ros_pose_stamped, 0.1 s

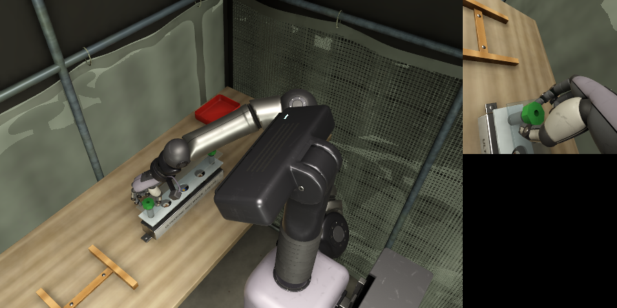R 495 -32 128, 0 -1 -100, 80 59 -1, 20, tips 12 18 104, 12 63 106, 5 38 53, -9 36 47. Base. Camera -95 355 977, 44 -55 -71, -79 -62 -1
pose: {position: {x: 0.4949, y: -0.0319, z: 0.1279}, orientation: {x: 0.451, y: 0.893, z: -0.006, w: 0.002}}
gripper: {position: 0.0200}
thumb: {thumb_x: 0.0119, thumb_y: 0.0176, thumb_z: 0.1043}
index: {index_x: 0.0121, index_y: 0.0626, index_z: 0.1055}
middle: {middle_x: 0.0053, middle_y: 0.0378, middle_z: 0.0531}
ring: {ring_x: -0.0087, ring_y: 0.0357, ring_z: 0.0470}
base: {forward: 0.0000, left: 0.0000, turn_left: 0.000}

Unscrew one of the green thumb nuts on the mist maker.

pose: {position: {x: 0.4954, y: -0.0329, z: 0.1294}, orientation: {x: 0.679, y: 0.734, z: -0.002, w: 0.002}}
gripper: {position: 0.0309}
thumb: {thumb_x: 0.0124, thumb_y: 0.0091, thumb_z: 0.1043}
index: {index_x: 0.0131, index_y: 0.0696, index_z: 0.1055}
middle: {middle_x: 0.0053, middle_y: 0.0358, middle_z: 0.0591}
ring: {ring_x: -0.0087, ring_y: 0.0349, ring_z: 0.0509}
base: {forward: -0.0001, left: 0.0000, turn_left: 0.000}
